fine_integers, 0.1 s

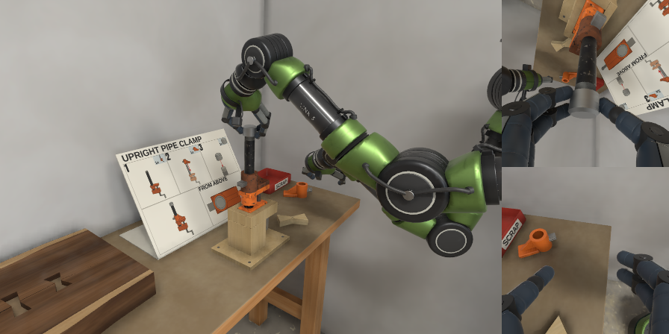R 462 -454 145, -28 -72 -63, -95 31 7, 74, tips 0 -46 145, 12 45 147, -12 45 147. L 693 -239 344, -10 -61 -79, 99 -15 -1, 27, tips 0 22 144, 12 -23 146, -12 -22 146. Base. Camera 611 558 528, 9 -94 -33, -100 -10 1
46175,-45419,14485,13963,-18578,5773,7426,0,-4620,14547,1152,4516,14683,-1152,4516,14683,69302,-23864,34421,19956,17162,-6892,2667,0,2173,14429,1151,-2251,14580,-1152,-2157,14577,0,0,0

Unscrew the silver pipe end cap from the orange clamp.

46164,-45442,14475,13964,-18579,5778,7444,0,-4582,14574,1151,4460,14683,-1152,4460,14683,68977,-23887,34424,13813,21435,-4799,1207,0,373,13829,1151,-751,14180,-1151,-798,14169,-4,10,4
